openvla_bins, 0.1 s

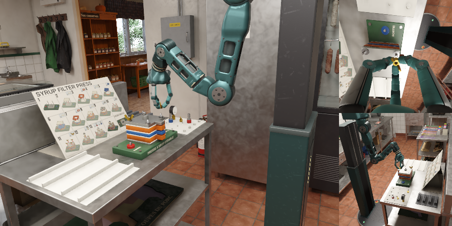R -41 -36 1116, 5 96 28, 55 21 -81, 12, tips 0 -14 152, 14 8 153, -11 7 152. Base. Camera 435, -4 -96 -27

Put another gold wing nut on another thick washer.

128 129 128 128 128 128 1 128 128 128 128 128 128 128 128 128 128 128 128
